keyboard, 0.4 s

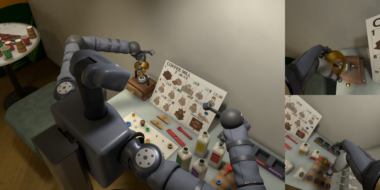R 344 799 590, 0 100 0, 70 0 71, 96, tips 15 -12 123, 21 106 124, 4 106 125, -13 107 122, -28 104 102. L -17 929 1225, 0 100 -1, -25 0 -97, 93, tips 15 11 123, 21 -99 125, 4 -96 125, -12 -92 121, -28 -92 108. Base. Camera 1939, -1 70 72, 100 1 0

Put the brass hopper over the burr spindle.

L> f34 x15
